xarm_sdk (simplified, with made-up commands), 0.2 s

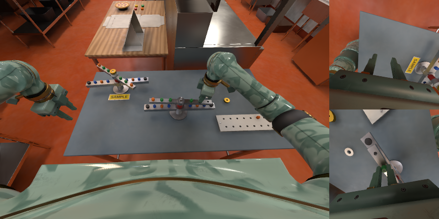R 442 -197 144, 1 6 -100, -94 34 2, 15. L 350 396 187, 0 -2 -100, 100 1 0, 39. Base. Camera 102 -2 616, 51 -1 -86, -3 -100 0
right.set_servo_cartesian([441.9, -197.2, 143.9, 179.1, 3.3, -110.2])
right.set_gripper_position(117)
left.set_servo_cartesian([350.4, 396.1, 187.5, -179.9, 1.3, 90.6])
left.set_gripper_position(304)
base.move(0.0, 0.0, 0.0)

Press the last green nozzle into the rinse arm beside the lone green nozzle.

right.set_servo_cartesian([442.2, -196.1, 129.5, 179.1, 3.3, -110.2])
right.set_gripper_position(0)
